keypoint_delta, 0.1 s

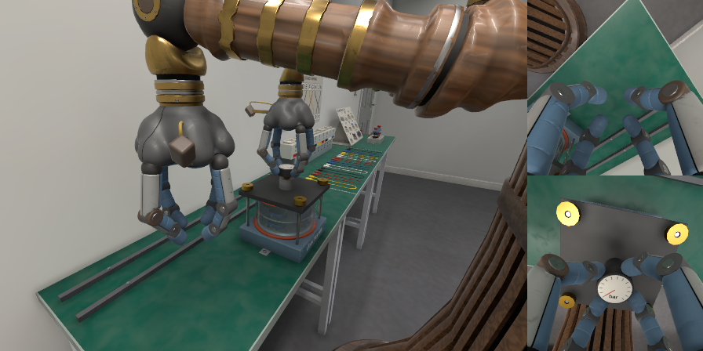R 65 198 606, 0 100 0, 93 0 38, 44, tips 0 -32 178, 31 -6 177, 5 32 177, -32 5 178. L -107 200 324, 0 100 0, -48 0 -88, 38, tips 0 29 179, 28 1 179, 0 -28 178, -29 0 179. Camera 1205, 0 34 94, 100 -1 0

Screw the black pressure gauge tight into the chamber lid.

R500500500512500511488500489t500509496i487512494m490488494r514486493 L500500500498500496502500503t500500500i499500500m501501500r500500500
